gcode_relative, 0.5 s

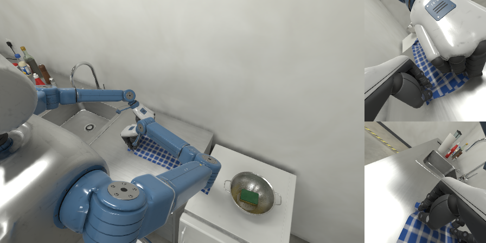R 575 179 81, 1 1 -100, 0 100 1, 0, tips 20 45 176, 32 65 176, 4 66 176, -14 59 81, -31 59 74. L 727 170 81, -1 -1 -100, 0 100 -1, 0, tips 23 -47 175, 32 -68 177, 5 -65 175, -14 -58 81, -31 -58 73. Camera -10 -437 1149, 63 29 -72, 45 -89 3

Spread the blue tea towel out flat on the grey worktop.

T1 G91 G1 X0.2 Y0.4 Z40.0
T1 M100 (thumb) 0.3 1.2 -0.7
T1 M100 (ring) -0.6 1.6 -1.0
T1 M100 (little) -0.3 0.5 -1.0
T2 G91 G1 X1.4 Y-1.0 Z39.5
T2 M100 (thumb) -0.1 -1.1 0.1
T2 M100 (ring) 0.0 -2.2 -1.2
T2 M100 (little) -0.5 -1.0 -0.7
